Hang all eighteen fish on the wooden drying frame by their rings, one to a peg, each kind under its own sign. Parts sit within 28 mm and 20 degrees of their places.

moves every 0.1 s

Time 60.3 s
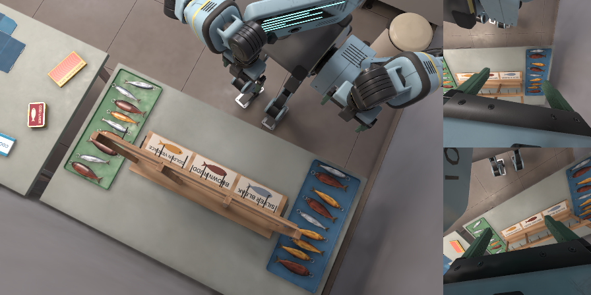C580 R514741348501600499575499433110e470724399 L584732315500600500575500434110e646712342

hold
R500497500 L500497501e502502492
R501491501e502491501 L501491501e503501482
R501483501e503483503 L501483501e503494483
R501476501499500501500e505478503 L501477501e501484492
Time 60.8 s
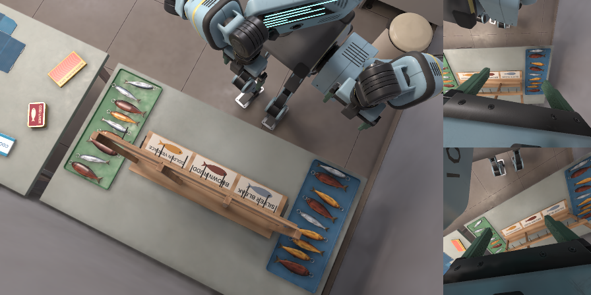C580 R514736348500600499575499433110e471720400 L584726316500600500575500434110e647711337

R501473501e506476503 L500474501499500501500e499479499
R501475501e505478503 L500475501e500479501
R500478500e504479502 L501478500e500479500
R499480499e502480502 L500480500e500479499
R499481499e502480502 L500481500e501479498
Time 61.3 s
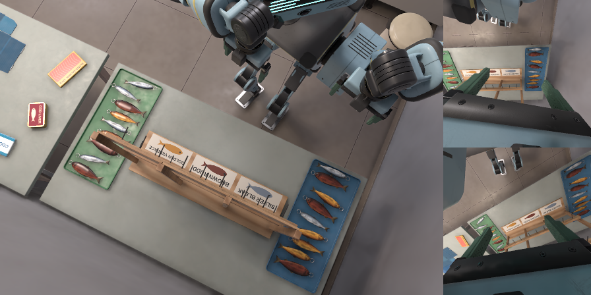C580 R514722348500600498575499433110e474707402 L584713316500600499575500434110e647699337

R499482500e502480502 L499482499e501480497
R499487499e500482502 L499486499501500499500e501481496
R499495498501500499500e498490501 L498494498e501487495
R499501498 L498500497
L499502498
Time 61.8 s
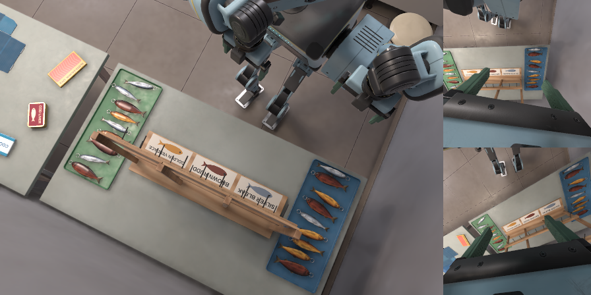C580 R513719348501600500575499433110e473700402 L583709315501600500575500434110e647692335

R500499500
hold
hold
B501502501
B505507502
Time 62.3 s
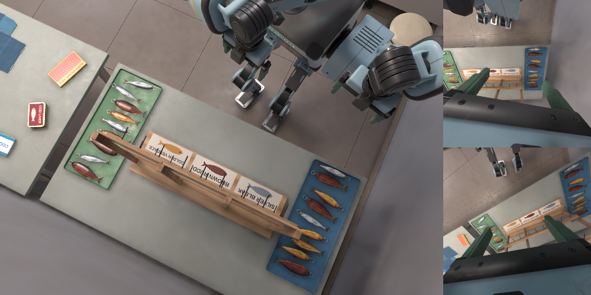C580 R514718347501600499575499434110e474701402 L584709315501600500576499434110e647692334

B510513504
B514519506
B517525508
B520529509
B523532510
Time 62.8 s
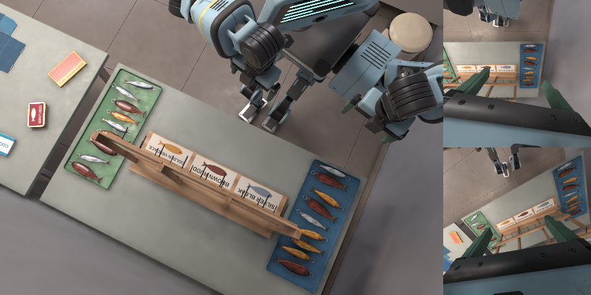C580 R520718331501600499577499436110e477701386 L591709300501600500577499437110e653692323

B524534510
B524535510
B524534511
B523532511
B521530509
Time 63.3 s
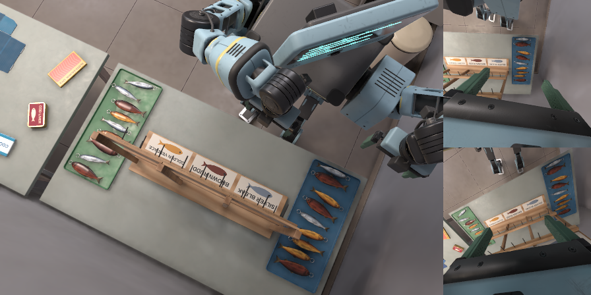C580 R529718306500600500579499439110e485701360 L601709279500600500580500440110e662692305

B519527508
B516522507
B512516505
B507510503
hold
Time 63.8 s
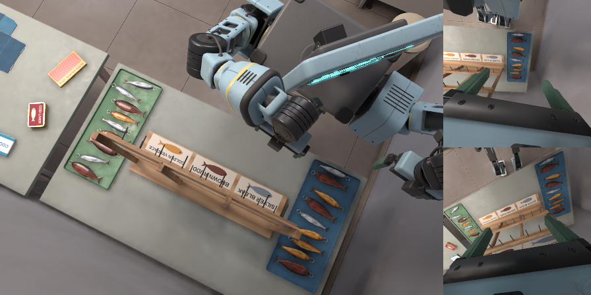C580 R534718294500600500580499440110e489701345 L607709268500600500581500441110e668692294

hold
hold
hold
hold
R497507494498498495460 L499507495502496501460
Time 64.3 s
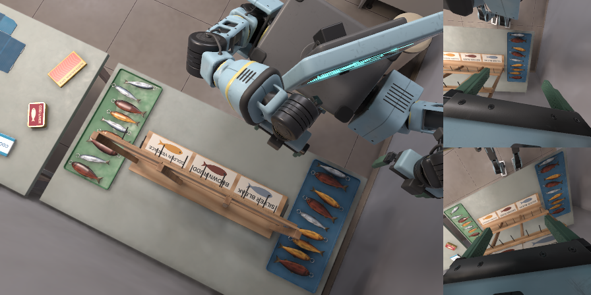C580 R534718295501600499581498441110e489701346 L606709268500600500581500442109e668692294

R492514491496496489460 L497513493505492502460
R487521486494495482460 L494518491507490502460
R485526484492495477460 L493521489508488503461
R484529485490496473461 L493528486510484504500
R484530488489498470500 L493535484512480504500
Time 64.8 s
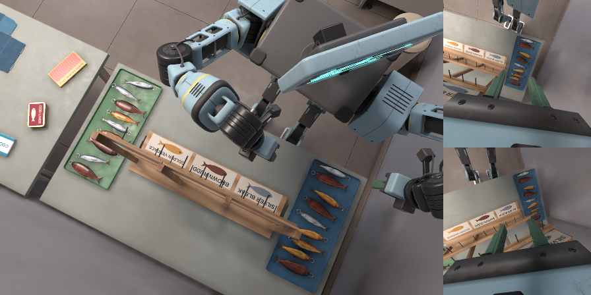C580 R527732287541590486576458451039e468718347 L603722262493599515593512465048e669696288

R484529492489500469500e451560522 L493540483514477504500
R482526496490502469500 L492542484515476504500e508517486
R481523502490505469500 L492541487515475504500e509517487
R480521506491508469500 L492541488515475504500e510519488
R478520511493510470500 L493541489515475504500
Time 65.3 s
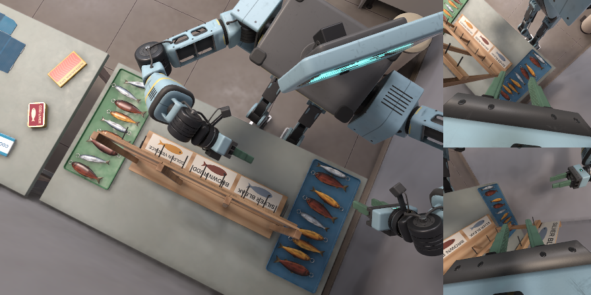C580 R516746287580549465534415459036e446753365 L599745254474590535596522515048e674705281

R476519515494512470500 L493541491515475503500
R474516519496514470500 L493539492515475503500
R472515522498515470500 L493539492515475503500
R472514524501515471500 L493538493515476502500e511521495
R472513524503516472500e507523566 L493538494515476502500e510518497
